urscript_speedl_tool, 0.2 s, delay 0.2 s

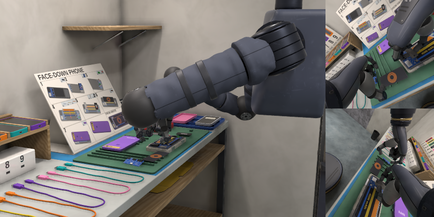R 7 388 1408, -1 100 -1, -43 -2 -90, 5, tips 17 33 106, 18 62 107, 6 44 66, -10 42 59, -22 41 54. L -32 377 1294, 1 100 -1, 91 -1 -41, 35, tips 15 -13 110, 16 -80 111, 7 -44 74, -10 -40 66, -22 -39 59. Base. Camera 1291, 0 20 98, 100 0 0

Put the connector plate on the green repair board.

speedl(in_tool([-0.124, -0.164, 0.017, 0.00, 0.00, 0.00]), a=5) # right
rq_move(251) # right
set_thumb([0.000, 0.000, 0.000]) # right
set_index([0.000, 0.000, 0.000]) # right
set_middle([0.000, 0.000, 0.000]) # right
set_ring([0.000, 0.000, 0.000]) # right
set_little([0.000, 0.000, 0.000]) # right
speedl(in_tool([0.000, 0.000, 0.000, 0.00, 0.00, 0.00]), a=5) # left
rq_move(163) # left
set_thumb([0.000, 0.000, 0.000]) # left
set_index([0.000, 0.000, 0.000]) # left
set_middle([0.000, 0.000, 0.000]) # left
set_ring([0.000, 0.000, 0.000]) # left
set_little([0.000, 0.000, 0.000]) # left
set_base([0.000, 0.000, 0.00])
